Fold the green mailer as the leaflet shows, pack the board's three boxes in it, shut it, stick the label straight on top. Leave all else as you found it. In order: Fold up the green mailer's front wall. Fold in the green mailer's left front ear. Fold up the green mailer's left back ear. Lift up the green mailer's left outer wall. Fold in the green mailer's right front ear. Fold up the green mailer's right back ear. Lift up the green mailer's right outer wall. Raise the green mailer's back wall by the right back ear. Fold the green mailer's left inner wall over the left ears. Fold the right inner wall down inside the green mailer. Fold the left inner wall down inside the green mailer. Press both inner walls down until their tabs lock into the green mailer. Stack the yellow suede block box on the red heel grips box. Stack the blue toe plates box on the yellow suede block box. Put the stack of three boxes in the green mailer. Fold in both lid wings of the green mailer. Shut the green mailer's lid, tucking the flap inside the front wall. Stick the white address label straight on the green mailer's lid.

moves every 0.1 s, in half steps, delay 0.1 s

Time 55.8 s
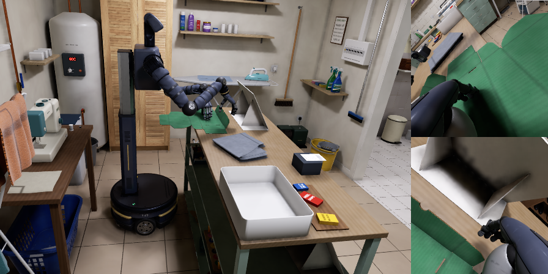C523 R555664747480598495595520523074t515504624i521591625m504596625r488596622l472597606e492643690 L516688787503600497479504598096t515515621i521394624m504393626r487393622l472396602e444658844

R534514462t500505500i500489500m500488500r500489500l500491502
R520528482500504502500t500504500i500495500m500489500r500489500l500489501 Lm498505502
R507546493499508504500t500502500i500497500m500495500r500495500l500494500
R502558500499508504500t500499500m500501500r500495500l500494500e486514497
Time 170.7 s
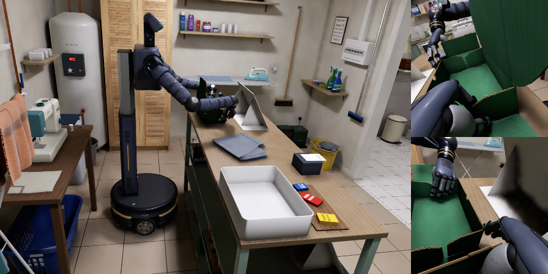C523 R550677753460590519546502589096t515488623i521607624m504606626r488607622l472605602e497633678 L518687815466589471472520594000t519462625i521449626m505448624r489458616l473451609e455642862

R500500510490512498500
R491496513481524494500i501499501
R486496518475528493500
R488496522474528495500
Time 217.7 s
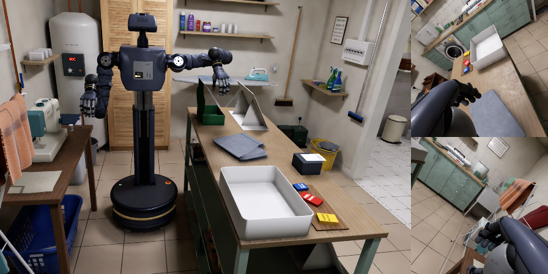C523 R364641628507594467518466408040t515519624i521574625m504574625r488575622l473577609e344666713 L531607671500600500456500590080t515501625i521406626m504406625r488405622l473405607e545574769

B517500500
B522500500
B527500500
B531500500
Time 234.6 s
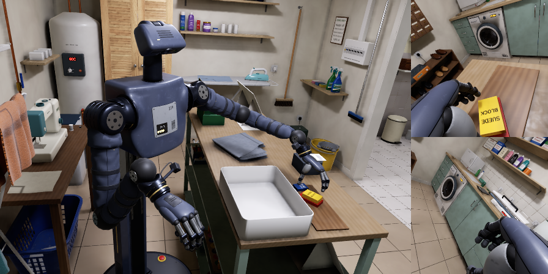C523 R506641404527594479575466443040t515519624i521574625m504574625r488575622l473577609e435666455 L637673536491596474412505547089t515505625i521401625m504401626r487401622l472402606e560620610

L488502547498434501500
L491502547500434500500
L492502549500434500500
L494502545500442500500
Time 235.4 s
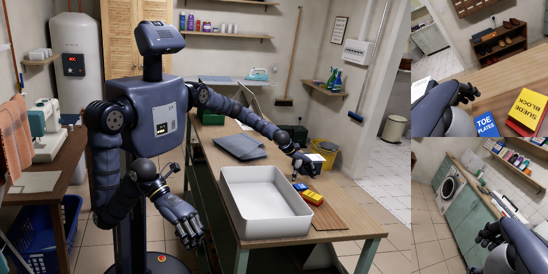C523 R506641404527594479575466443040t515519624i521574625m504574625r488575622l473577609e435666454 L634674552513596475404505472089t515505625i521401625m504401626r487401622l472402606e552618620

hold
L501524504501502502500t500496500i500505500m500504500r500504500l500505502
L501546504500504500500
L500552503500504500500i500505500m500505500r500504500l500505502
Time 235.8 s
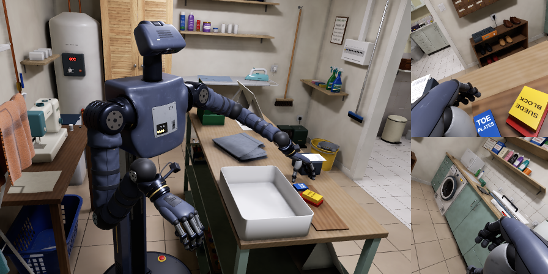C523 R506641404527594479575466443040t515519624i521574625m504574625r488575622l473577609e435666455 L634677553512596475404505473084t515503625i521405625m504403625r487403622l473406607e552619619

L500544500t500497500i500505500m500505500r500504500l500506501
L500532500t500497500i500505500m500505500r500504500l500505500
L500520500t500497500i500505500m500505500r500504500l500502500
Lt500497500i500505500m500505500r500504500l499498499
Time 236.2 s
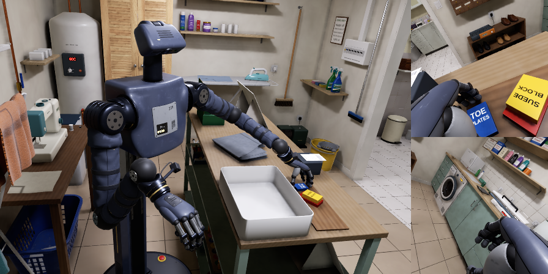C523 R506641404527594479575466443040t515519624i521574625m504574625r488575622l473577609e435666455 L634685553512596475403505474073t515499625i521411625m504410625r487408622l474417611e551624618

Li500505500m500505500r500504500l499497498
L500502500t500497500i500505500m500505500r500504500l499497498
Lt500497500i500505500m500505500r500504500l499493498
Lt500497500i500505500m500505500r500505500l499492498
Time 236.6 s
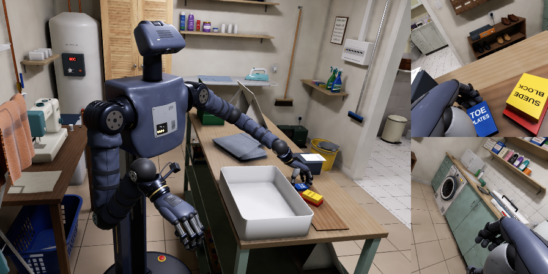C523 R506641404527594479575466443040t515519624i521574625m504574625r488575622l473577609e435666455 L634686553512596475403505474065t515497625i521417625m504416626r488412622l474418611e551625617

Lt500496500i500505500m500505500r500505500
Li500505500m500505500r500505500
Lt499496500i500505500m500505500r500505500
Lt499501500i500499500m500506500r500505500
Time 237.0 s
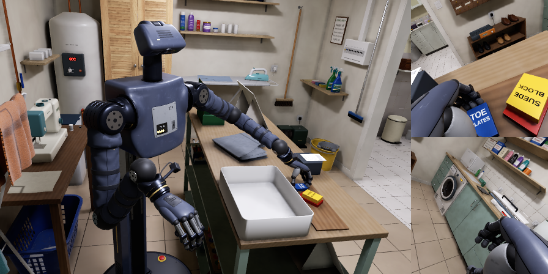C523 R506641404527594479575466443040t515519624i521574625m504574625r488575622l473577609e435666455 L634686553512596475403505474058t516495625i521422625m504422626r488417622l473410609e551625617

Lt500498500i500501500m500501500r500508500
Lt500492500i500503499m500501499r500508500
L497498500t501487500i500506499m500502499r500505500
L499488498498500501500t500486500m500503499r500499500
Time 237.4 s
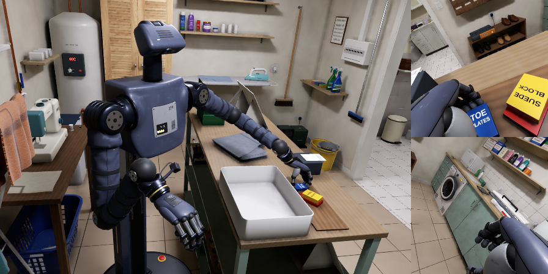C523 R506641404527594479575466443040t515519624i521574625m504574625r488575622l473577609e435666455 L634686553512596475403505474057t516495625i521423625m504423625r488423622l473410609e551625617

L500470500i499506499m500504499r500499500
L502452499500504500500
L502440486500518500500
L504438469500536500500r500502499
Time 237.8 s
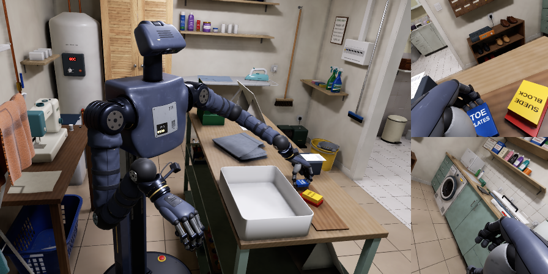C523 R506641404527594479575466443040t515519624i521574625m504574625r488575622l473577609e435666455 L634679553511596474403505477055t515494625i521423625m504423625r488422622l473410609e551621619

L509456456500554500500
L511480449498564501500
L513490447498566501500
L511490446500566500500
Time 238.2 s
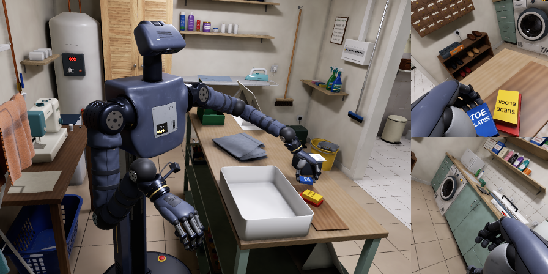C523 R506641404527594479575466443040t515519624i521574625m504574625r488575622l473577609e435666455 L636671543499596472402504517055t515494625i521423625m503423625r488423621l473410609e555614619

L510490447499566498500
L508490448499564498500
L506492455499552498500
L504494466499536498500
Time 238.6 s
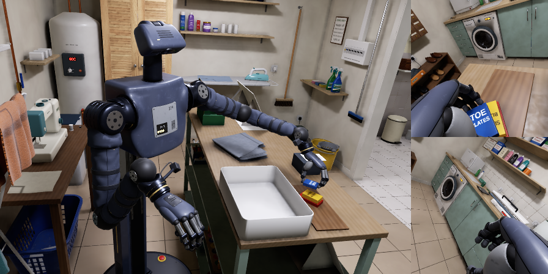C523 R506641404527594479575466443040t515519624i521574625m504574625r488575622l473577609e435666455 L637669532487596475420505560055t515494625i521423625m503423625r488423621l473410609e562618609

L501498484500518500500
L500498497500506500500
hold
hold
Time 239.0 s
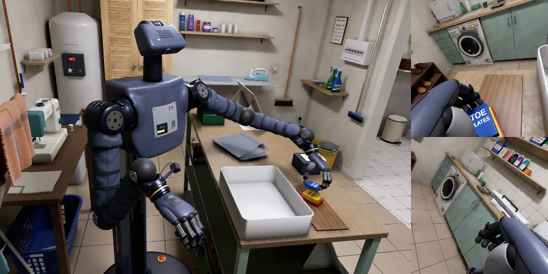C523 R506641404527594479575466443040t515519624i521574625m504574625r488575622l473577609e435666455 L638668529484596477428505570055t515494625i521423625m503423625r488423621l473410609e564621603

L498500501500488500500
L501500504500474500500
L501500512502458499500
L501500514502446499500
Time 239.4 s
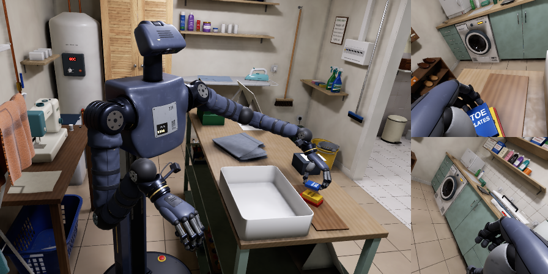C523 R506641404527594479575466443040t515519624i521574625m504574625r488575622l473577609e435666455 L638668530487596475420505560055t515494625i521423625m503423625r488423621l473410609e563620605

L500500513500440500500
L503504510498440501500
L504522509500450500500
L502542506500464500500
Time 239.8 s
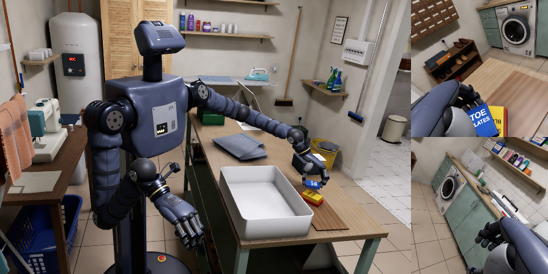C523 R506641404527594479575466443040t515519624i521574625m504574625r488575622l473577609e435666455 L639669532499596472402505521055t515494625i521423625m503423625r488423621l473410609e561619610

L501544504500482500500
L501534502500494500500
L500518500
hold
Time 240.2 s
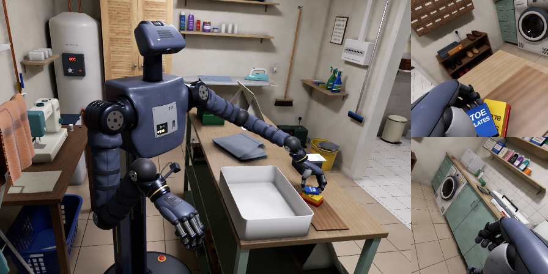C523 R506641404527594479575466443040t515519624i521574625m504574625r488575622l473577609e435666455 L639678533502596472401505509055t515494625i521423625m503423625r488423621l473410609e559624608

hold
Lt500494500i500503500m500502500r499500500
Lt499500500i500501500m500501500r500501500
Lt500502500i500499500m500498500r500498500l500499499
Lt500503500i500497500m500497500r500497500l500497499
Lt500503500i500496500m500496500r500495500l500495498
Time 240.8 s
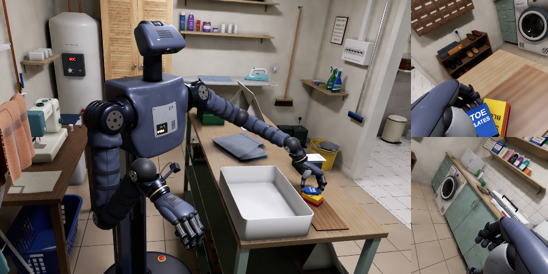C523 R506641404527594479575466443040t515519624i521574625m504574625r488575622l473577609e435666455 L639678533502596472401505509059t516496625i521422625m503422625r488422621l473411609e559624608

Lt500507500i500488500m500488500r500488500l500493497
Lt500509500i500484500m500484500r500485500l500492497
Lt499505500r500488500l499494497
Lt499499500l499498499
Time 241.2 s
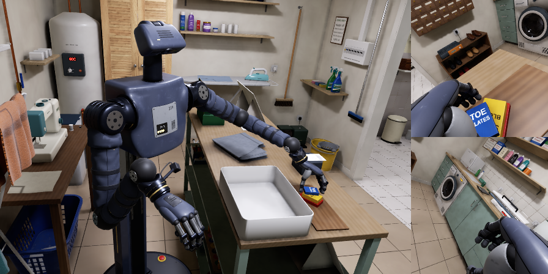C523 R506641404527594479575466443040t515519624i521574625m504574625r488575622l473577609e435666455 L639678533502596472401505509082t516504625i521407625m503407625r487408621l473403606e559624608

Lm501498500
Lr500499500l500502501
hold
L500494500500496500500
L500484500500488500500
L499482498500474500500
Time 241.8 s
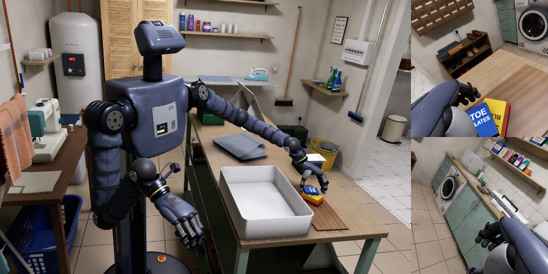C523 R506641404527594479575466443040t515519624i521574625m504574625r488575622l473577609e435666455 L639677533502596472400505508083t515502625i521404625m504404625r487404621l472404606e559624608

L497488500500456500500
L497492500500442500500
L500494500500438500500
L502494499500438500500
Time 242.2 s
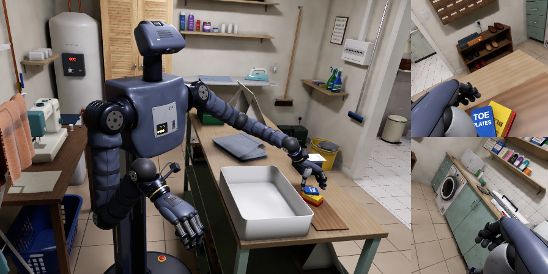C523 R506641404527594479575466443040t515519624i521574625m504574625r488575622l473577609e435666455 L639675533510596474403504478083t515502625i521404625m504404625r487404621l472404606e559629604

L500494497502436499500
L499496498503436500500e514526429
L499496498501438502500
L500494497500438500500
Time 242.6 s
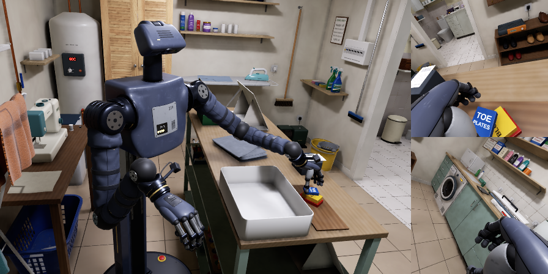C523 R506641404527594479575466443040t515519624i521574625m504574625r488575622l473577609e435666455 L640673533521596482423505436083t515502625i521404625m504404625r487404621l472404606e561636590

L500496497500436500500
L500496497501438502500
L500496497501440502500
L500496497502448499500
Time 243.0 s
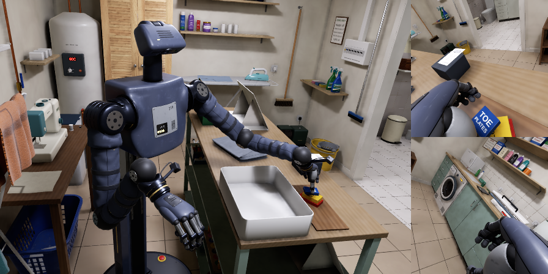C523 R506641404527594479575466443040t515519624i521574625m504574625r488575622l473577609e435666454 L640672534527596493461504408083t515502625i521404625m504404625r487404621l472404606e563639573

L502496499502462499500
L500498500500476500500
hold
hold
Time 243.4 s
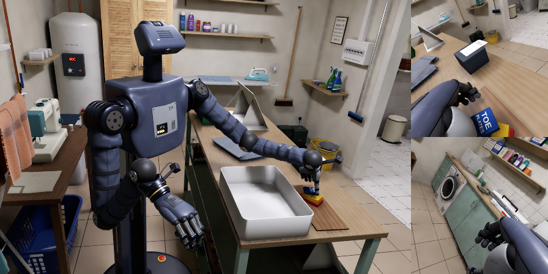C523 R506641404527594479575466443040t515519624i521574625m504574625r488575622l473577609e435666454 L640672533528596502490505401083t515502625i521404625m504404625r487404621l472404606e565637561

hold
hold
L499500496501510502500e503498513
L496498488500522500500
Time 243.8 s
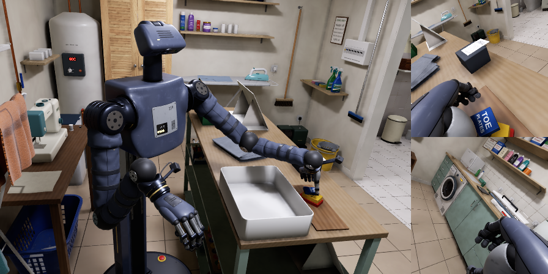C523 R506641404527594479575466443040t515519624i521574625m504574625r488575622l473577609e435666454 L640672533528596502490505401083t515502625i521404625m504404625r487404621l472404606e565637561

L493498480500538500500
L490500477500546500500
L490500480500540500500
L493500485500530500500
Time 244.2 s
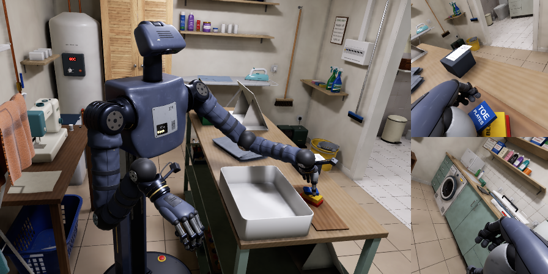C523 R506641404527594479575466443040t515519624i521574625m504574625r488575622l473577609e435666454 L638672529527596494463505407083t515502625i521404625m504404625r487404621l472404606e564638568

L498500491500516500500
hold
hold
hold
L501500502500490500500
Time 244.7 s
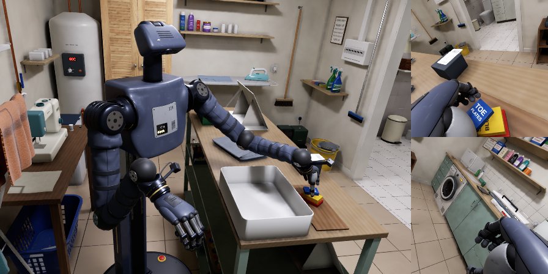C523 R506641404527594479575466443040t515519624i521574625m504574625r488575622l473577609e435666454 L638672527527596492454505411083t515502625i521404625m504404625r487404621l472404606e564639571

L503500500500478500500
L507500500500462500500
L510500500500448500500
L510500500500442500500
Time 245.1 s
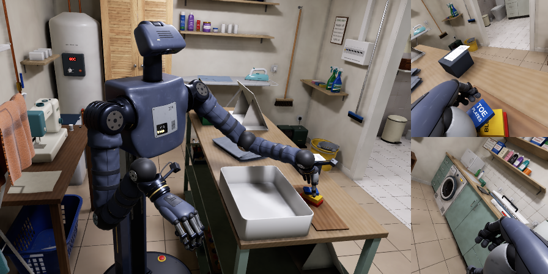C523 R506641404527594479575466443040t515519624i521574625m504574625r488575622l473577609e435666454 L639672528528596496469505405083t515502625i521404625m504404625r487404621l472404606e564638565

L510498500500440500500
L511498501500440500500
L511500501500444500500
L508500501500458500500
